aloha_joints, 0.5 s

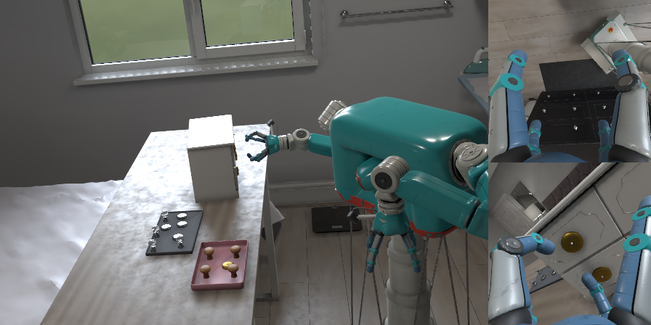R joints -46 8 62 118 116 -27 107, 132 -698 176, 86 -52 0, -5 -8 -100, 51, tips 0 -32 113, 95 0 110, 0 32 112, -96 0 108. L joints 67 68 -40 126 -79 108 -17, 375 252 249, 0 2 -100, 0 -100 -2, 126, tips 0 73 123, 73 0 123, 0 -73 123, -73 0 123. Torso joints 489. Base. Camera 1284 1073 1065, -49 -77 -41, -81 58 -11
[1.164, 1.180, -0.698, 2.203, -1.385, 1.877, -0.292, 1.00, 0.000, 0.073, 0.123, 0.073, 0.000, 0.123, 0.000, -0.073, 0.123, -0.073, 0.000, 0.123, -0.804, 0.144, 1.089, 2.068, 2.025, -0.478, 1.872, 0.40, 0.000, -0.032, 0.113, 0.095, 0.000, 0.110, 0.000, 0.032, 0.112, -0.096, 0.000, 0.108, 0.489, 0.000, 0.000, 0.000]

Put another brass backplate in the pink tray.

[1.166, 1.178, -0.699, 2.203, -1.385, 1.878, -0.291, 1.00, 0.000, 0.073, 0.123, 0.073, 0.000, 0.123, 0.000, -0.073, 0.123, -0.073, 0.000, 0.123, -0.803, 0.168, 1.084, 2.054, 2.010, -0.453, 1.893, 0.39, 0.000, -0.031, 0.112, 0.096, 0.000, 0.109, 0.000, 0.030, 0.111, -0.096, 0.000, 0.109, 0.489, 0.000, 0.000, 0.000]
